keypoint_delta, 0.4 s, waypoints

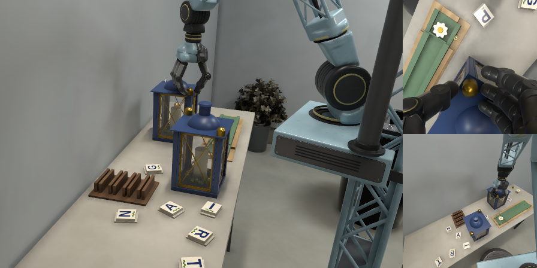R -14 416 1461, 0 100 0, -95 0 -31, 33, tips 0 -29 176, 30 25 177, 0 28 178, -30 26 178. Camera 651, 3 38 92, 100 -7 0

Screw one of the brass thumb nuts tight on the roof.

R500500500501500510499500490t500499500i500501500m500501500r500501500
